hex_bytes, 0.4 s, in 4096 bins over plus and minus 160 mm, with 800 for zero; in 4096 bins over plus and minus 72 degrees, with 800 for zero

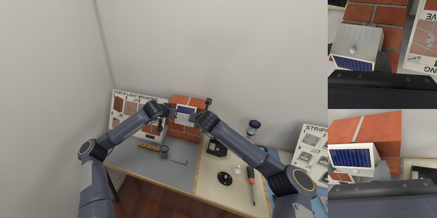R 183 493 589, 5 59 81, 98 13 -15, 0. L 56 494 633, 46 59 67, -87 13 48, 0. Base. Camera 746, 0 59 80, 100 0 0

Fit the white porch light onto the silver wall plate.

7E78088387FD8027FBFFF81980B838800800800FFF800800800
